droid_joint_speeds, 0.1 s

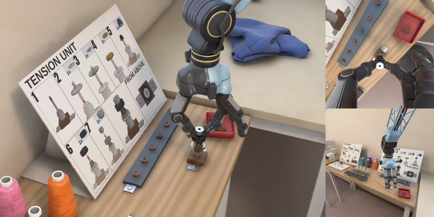R joints 48 44 50 120 127 -42 12, 615 -80 98, 1 0 -100, -90 -43 0, 16, tips 0 -21 175, 30 95 176, 0 19 177, -30 94 176. Torso joints 480. Camera 532 808 778, 15 -80 -58, -98 -20 2

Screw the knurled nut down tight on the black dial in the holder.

[-0.25, -0.19, -0.35, 0.01, 0.36, 0.21, 1.49, 0.99, 0.000, 0.000, 0.000, 0.000, 0.000, 0.000, 0.000, 0.000, 0.000, 0.000, 0.000, 0.000, 0.000]
